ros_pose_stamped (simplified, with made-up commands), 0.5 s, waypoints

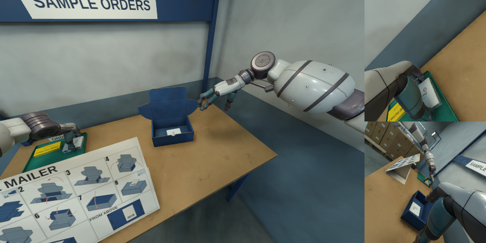R 742 -129 232, 15 26 -96, -25 94 21, 119, tips 21 -14 152, 30 124 155, 6 131 154. L 653 643 27, -6 13 -99, -90 -43 0, 82, tips 21 -6 153, 30 -109 155, 6 -109 155. Base. Head 3 40. Camera 225 4 568, 76 4 -64, 5 -100 0
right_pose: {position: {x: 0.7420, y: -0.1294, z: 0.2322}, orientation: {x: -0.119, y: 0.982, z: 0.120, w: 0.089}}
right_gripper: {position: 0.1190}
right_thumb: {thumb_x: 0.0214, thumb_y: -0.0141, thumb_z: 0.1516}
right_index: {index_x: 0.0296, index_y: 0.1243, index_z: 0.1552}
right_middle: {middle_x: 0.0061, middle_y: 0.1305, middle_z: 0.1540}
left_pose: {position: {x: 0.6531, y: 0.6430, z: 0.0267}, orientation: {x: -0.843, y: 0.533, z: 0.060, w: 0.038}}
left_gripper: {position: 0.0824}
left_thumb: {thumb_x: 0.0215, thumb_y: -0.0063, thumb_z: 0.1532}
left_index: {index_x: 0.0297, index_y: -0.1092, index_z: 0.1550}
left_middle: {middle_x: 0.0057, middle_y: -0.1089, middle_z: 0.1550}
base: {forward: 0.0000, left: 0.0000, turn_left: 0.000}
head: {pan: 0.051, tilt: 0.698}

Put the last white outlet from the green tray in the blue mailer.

right_pose: {position: {x: 0.7419, y: -0.1294, z: 0.2323}, orientation: {x: -0.118, y: 0.982, z: 0.119, w: 0.088}}
right_index: {index_x: 0.0298, index_y: 0.1295, index_z: 0.1530}
right_middle: {middle_x: 0.0061, middle_y: 0.1307, middle_z: 0.1539}
left_pose: {position: {x: 0.6553, y: 0.6438, z: 0.0331}, orientation: {x: -0.843, y: 0.533, z: 0.060, w: 0.038}}
left_gripper: {position: 0.0652}
left_thumb: {thumb_x: 0.0235, thumb_y: -0.0418, thumb_z: 0.1498}
left_index: {index_x: 0.0298, index_y: -0.0888, index_z: 0.1544}
left_middle: {middle_x: 0.0057, middle_y: -0.0971, middle_z: 0.1529}
base: {forward: 0.0001, left: 0.0000, turn_left: 0.000}
